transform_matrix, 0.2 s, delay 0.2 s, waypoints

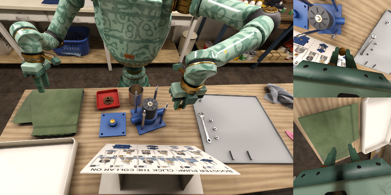R 445 -315 172, 34 -2 -94, 91 25 33, 38. L 461 272 217, 0 0 -100, -32 95 0, 21. Base. Camera 770 148 660, -59 -2 -81, -14 99 8
right matrix: -0.223 0.913 0.341 0.445 0.969 0.246 -0.023 -0.315 -0.105 0.326 -0.940 0.172; gripper: 0.038
left matrix: -0.946 -0.323 0.003 0.461 -0.323 0.946 0.001 0.272 -0.003 0.000 -1.000 0.217; gripper: 0.021
base: 0.000 0.000 0.000

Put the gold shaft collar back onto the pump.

right matrix: -0.226 0.913 0.341 0.446 0.968 0.248 -0.022 -0.315 -0.104 0.325 -0.940 0.172
left matrix: -0.886 -0.463 -0.006 0.432 -0.463 0.886 0.006 0.177 0.002 0.008 -1.000 0.211; gripper: 0.000
base: 0.000 -0.001 0.000
